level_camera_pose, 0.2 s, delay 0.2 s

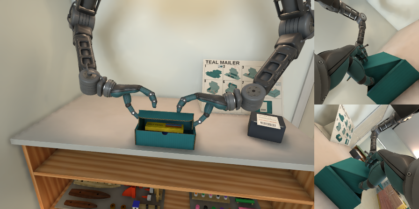R -39 260 616, 58 80 -19, 82 -56 15, 59, tips 16 8 125, 21 82 126, 4 82 125, -13 84 121. L 117 275 596, -64 76 -4, 74 61 -28, 61, tips 15 -9 124, 21 -84 125, 4 -85 125, -12 -87 121. Base. Camera 387, 1 36 93, 100 -2 0
R490565404558580481582444515059t500500500i500500500m500500500r500500500 L529569399436576496574561472061t500500500i500500500m500500500r500500500 B500500500

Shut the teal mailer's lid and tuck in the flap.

R490557402545589491581464547062t500501500i500504500m500503500r500502500 L529571399433574502569564467072t500506500i500495500m500496500r500495500
